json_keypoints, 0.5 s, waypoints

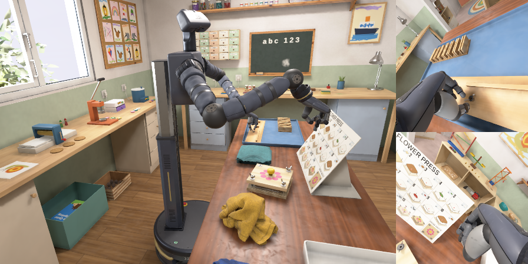R 577 -444 295, 0 -1 -100, 100 0 0, 0, tips 21 44 80, 17 48 125, 6 43 74, -10 40 66, -22 39 60. L 433 308 36, 0 0 -100, -91 -42 0, 4, tips 15 -33 124, 16 -61 125, 6 -43 74, -10 -40 66, -22 -39 59. Base. Camera 215 -1397 629, -10 94 -34, 100 9 -5
{"right": {"points": [577.4, -443.7, 414.8, 567.4, -444.5, 294.8, 587.4, -444.5, 294.8], "thumb": [20.8, 44.2, 80.5], "index": [17.2, 48.0, 124.6], "middle": [6.2, 43.4, 74.4], "ring": [-10.2, 40.2, 66.3], "little": [-21.9, 39.0, 59.8]}, "left": {"points": [433.7, 308.8, 156.4, 422.5, 303.3, 36.4, 444.5, 313.4, 36.3], "thumb": [15.2, -32.9, 124.3], "index": [16.1, -60.9, 125.4], "middle": [6.4, -43.4, 74.1], "ring": [-10.0, -40.2, 65.8], "little": [-21.7, -39.1, 59.5]}, "base": [0.0, 0.0, 0.000]}

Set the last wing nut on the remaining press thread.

{"right": {"points": [577.4, -443.6, 415.0, 567.2, -444.4, 295.1, 587.2, -444.4, 295.0], "thumb": [20.7, 44.1, 80.4], "index": [16.9, 47.8, 124.7], "middle": [6.1, 43.8, 74.0], "ring": [-10.4, 39.6, 67.0], "little": [-21.8, 39.0, 59.7]}, "left": {"points": [433.5, 308.2, 151.1, 424.2, 303.5, 31.1, 442.6, 312.0, 31.0], "thumb": [15.2, -36.9, 124.3], "index": [16.1, -56.9, 125.4], "middle": [6.3, -43.3, 74.1], "ring": [-10.0, -40.2, 65.9], "little": [-21.5, -39.1, 59.5]}}
